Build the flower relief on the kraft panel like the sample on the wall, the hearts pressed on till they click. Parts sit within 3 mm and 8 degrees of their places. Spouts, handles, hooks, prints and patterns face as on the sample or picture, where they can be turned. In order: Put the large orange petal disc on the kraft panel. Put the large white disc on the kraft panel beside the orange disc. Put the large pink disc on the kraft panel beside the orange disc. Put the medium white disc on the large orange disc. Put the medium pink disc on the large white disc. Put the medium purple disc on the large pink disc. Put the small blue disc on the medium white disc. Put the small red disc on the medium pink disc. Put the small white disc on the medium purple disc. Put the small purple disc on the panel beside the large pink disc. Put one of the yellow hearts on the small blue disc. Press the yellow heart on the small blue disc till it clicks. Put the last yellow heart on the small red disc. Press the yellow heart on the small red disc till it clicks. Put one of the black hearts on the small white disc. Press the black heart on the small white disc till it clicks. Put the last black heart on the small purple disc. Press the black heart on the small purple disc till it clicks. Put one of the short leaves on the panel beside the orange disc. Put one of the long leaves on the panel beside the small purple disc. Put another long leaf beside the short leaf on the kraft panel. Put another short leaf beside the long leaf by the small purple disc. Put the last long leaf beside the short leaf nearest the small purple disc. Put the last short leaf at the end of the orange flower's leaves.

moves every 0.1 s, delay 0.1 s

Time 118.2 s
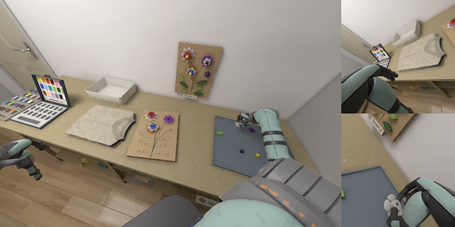C545 R613631363501600500506500600007t514523591i516550592m506537555e603607270 L408587285500600500549500413081t513510603i518411604m503410605e382587218 E470540

R449490507500491501500e491504512
R449492507500491500500e490504514
R449493507500491501500e489504516
R448495507500491501500e487504517
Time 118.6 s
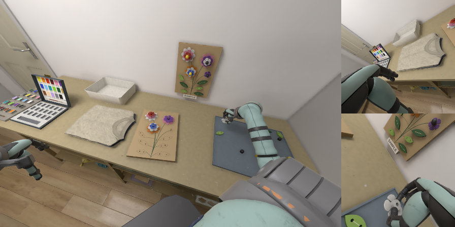C545 R590627367501600500493500600007t514523591i516550592m506537555e599608275 L408587285500600500549500413081t513510603i518411604m503410605e382587218 E470540

R448497507500491501500e484505518
R449498507500491500500
R449498507500491500500
R449498507500491501500
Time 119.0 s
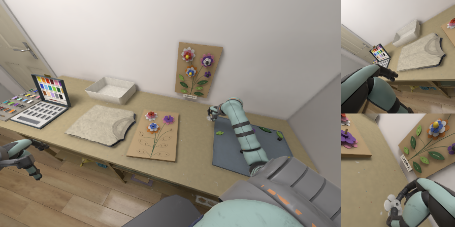C545 R567627371501600500479500598007t514523591i516550592m506537555e593610282 L408587285500600500549500413081t513510603i518411604m503410605e382587218 E470540

R449498507500492501500
R449498507500492501500
R449498507500491501500e472503520
R449498507500491501500
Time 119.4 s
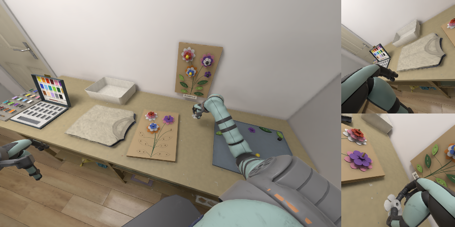C545 R544627375500600500467500594007t514523591i516550592m506537555e584611292 L409587285500600500549500413081t513510603i518411604m503410605e382587218 E470540

R449498507501491500500
R449498507501491500500t500501499i501495497m500501499
R450498507500491501500
R451499507500492501500
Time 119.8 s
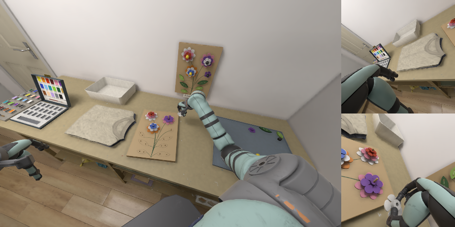C545 R521627379501600500454500589007t514523591i516550592m506537554e571611301 L409587285500600500549500413081t513510603i518411604m503410605e382587218 E470540

R460503505501493500500
R470508503501495501500
R484513502500497501500
R495515500
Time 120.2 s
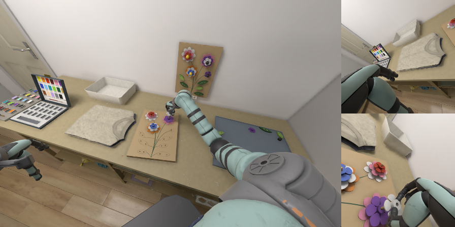C545 R505630381500600500446500584008t514523591i516549592m506538554e561609306 L409587285500600500549500413081t513510603i518411604m503410605e382587218 E470540

R501508499
hold
R501499499
hold
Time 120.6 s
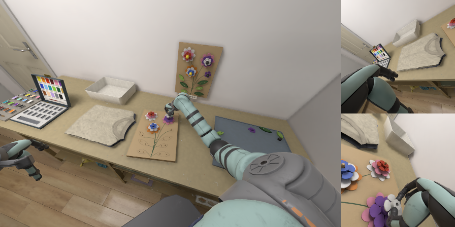C545 R505634381500600500446500584008t514523591i516549592m506538554e560610306 L409587285500600500549500413081t513510603i518411604m503410605e382587218 E470540

hold
R500499500501501500500
R500501500502501500500
R501502499
R501502499501500500500
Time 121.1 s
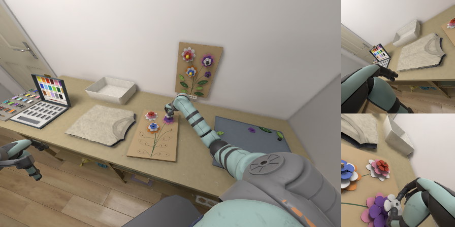C545 R505634382500600501446499584008t514523591i516549592m506538554e560610305 L409587285500600500549500413081t513510603i518411604m503410605e382587218 E470540

R500503499
R500503499
hold
hold
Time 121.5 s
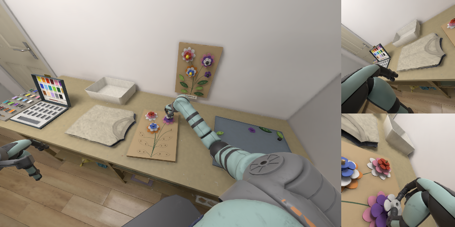C545 R505636382500600502446498584008t515523591i516549592m506538554e560611305 L409587285500600500549500413081t513510603i518411604m503410605e382587218 E470540

hold
R500503499
R500507499500501500500
R501507500
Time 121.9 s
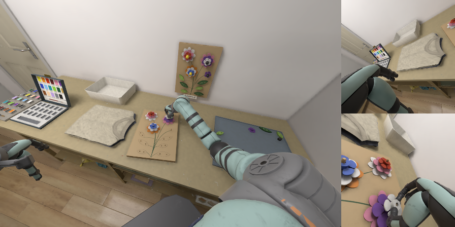C545 R505638382500600502446499584008t515523591i516549592m506538554e560611304 L409587285500600500549500413081t513510603i518411604m503410605e382587218 E470540

R501505500
R500502499
R500500499i500496498
Rt500501500i500499500
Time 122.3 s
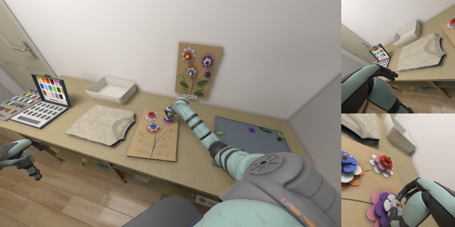C545 R505640382500600502447499585008t515523591i516549591m506538554e560612304 L409587285500600500549500413081t513510603i518411604m503410605e382587218 E470540

Rt500499500i500501500
Rt500498500i500501500
Rt500497500i500502500
Rt500497500i500503500
Rt499495501i499507500m500500501
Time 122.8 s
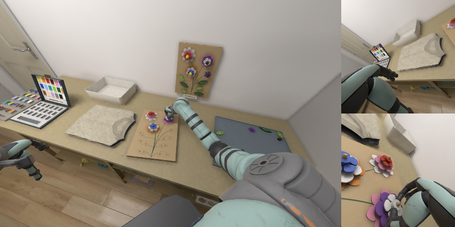C545 R505640382500600502447499585011t515521590i516551591m506538554e560612304 L409587285500600500549500413081t513510603i518411604m503410605e382587218 E470540

Rt499495500i499509500m500499504
Ri498508500m500500505
Ri498506500m500500505
Rt500501500i499501500m500500505
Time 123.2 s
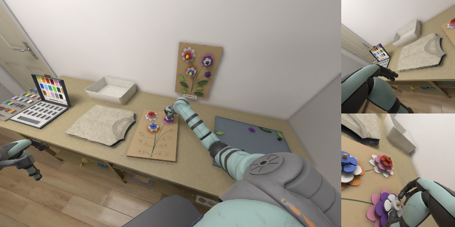C545 R505640382500600502447499585019t514517590i514560591m506537558e560612304 L409587285500600500549500413081t513510603i518411604m503410605e382587218 E470540

Rt500503500i500496500m500499503
R501497500t500504500i501494499m500500499
R501489499m500500497
R502479499
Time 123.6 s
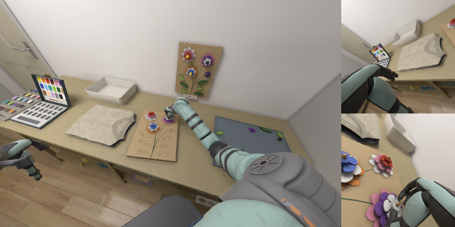C545 R505639382500600502447499585015t514519590i514556591m506537560e560611304 L409587285500600500549500413081t513510603i518411604m503410605e382587218 E470540

R509470498500502500500i500500501m500499500
R519467497500504500500t500499500i499503501m500500502
R535478495499507500500i499504501m500500504
R547492494499509500500e522504487
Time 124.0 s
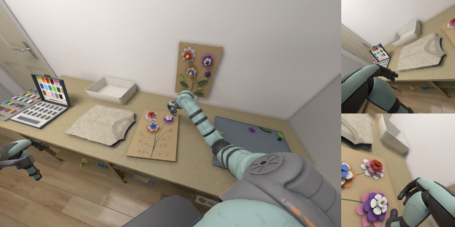C545 R511627381500600502451498587014t514520590i514557591m506536560e563610305 L409587285500600500549500413081t513510603i518411604m503410605e382587218 E470540

R552498494499510500500
R552499494499511500500i500501500
R552500493499511500500
R552499493500510500500
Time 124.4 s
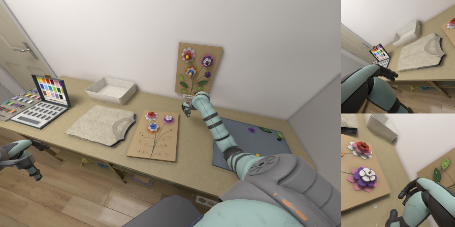C545 R533627378500600501465499594016t514519590i514559591m506536563e573612299 L408587285500600500549500413081t513510603i518411604m503410605e382588218 E470540

R551499494500510500500
R551499494499511499500
R552498493500511499500
R552498493500511500500e518499484
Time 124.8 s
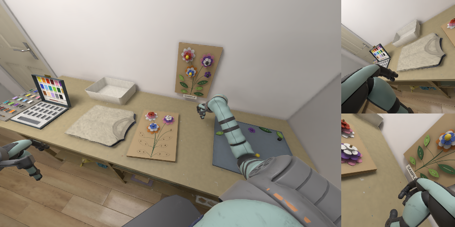C545 R557627376500600500481500598016t514519590i514560591m506536563e585611291 L408587285500600500549500413081t513510603i518411604m503410605e382588218 E470540

R551499493500511500500
R551499493500511499500
R551498494500510499500
R551499493500510499500
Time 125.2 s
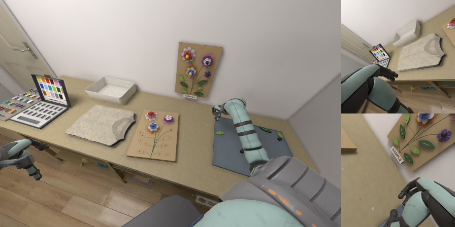C545 R580627373500600500498500600016t514519590i514560591m506536563e593610283 L408587285500600500549500413081t513510603i518411604m503410605e382587218 E470540

R551499493500511499500
R552499493500511500500
R551501493500511500500e508495493
R551502493500511499500e507496495
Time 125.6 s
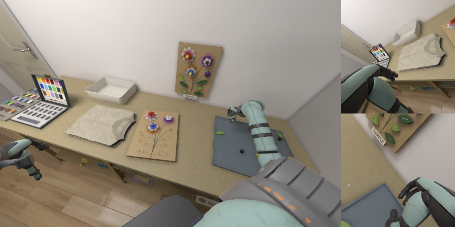C545 R603627370499600500514500599016t514519590i514560591m506536563e600607278 L408587285500600500549500413081t513510603i518411604m503410605e382587218 E470540

R551503494500511499500
R551505494500511499500
R550507493500510499500
R549508493500510499500
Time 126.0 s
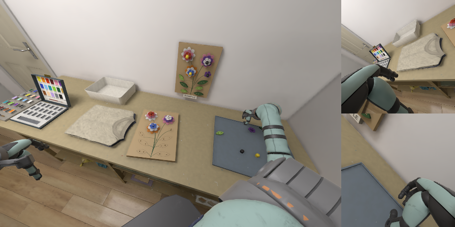C545 R626630367499600500530500595016t514519590i514560591m506536563e604604276 L408587285500600500549500413081t513510603i518411604m503410605e382587218 E470540

R547508493501510499500
R542509494501509499500
R526512496500506499500
R510514498
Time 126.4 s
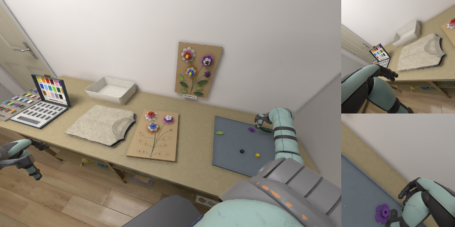C545 R645635364499600500543500590016t514519590i514560591m506536563e607600276 L408587285500600500549500413081t513510603i518411604m503410605e381587218 E470540

R502509499
hold
hold
hold
hold
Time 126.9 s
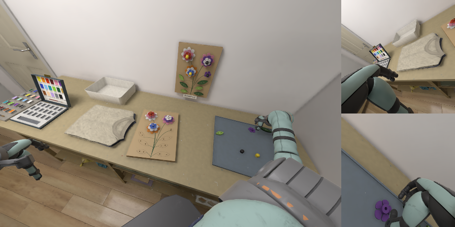C545 R646638364500600500544500590016t514519590i514560591m506536563e606601277 L408587285500600500549500413081t513510603i518411604m503410605e382587218 E470540

hold
R499498500
R498498500
hold
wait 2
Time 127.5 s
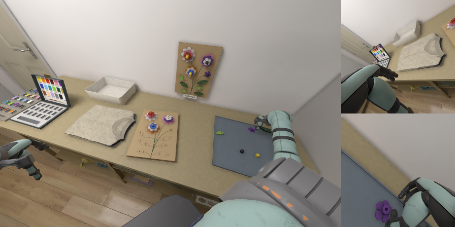C545 R646638365500600500544500590016t514519590i514560591m506536563e606601277 L408587285500600500549500413081t513510603i518411604m503410605e382587218 E470540

R500504498
R500511498
R500516499
R500517499
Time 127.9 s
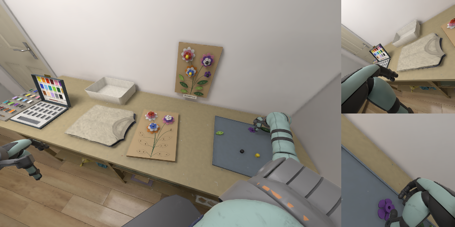C545 R646642364500600500544500590016t514519590i514560591m506536563e606601277 L408587285500600500549500413081t513510603i518411604m503410605e382587218 E470540

R500513499
R500508499
R499503498
hold
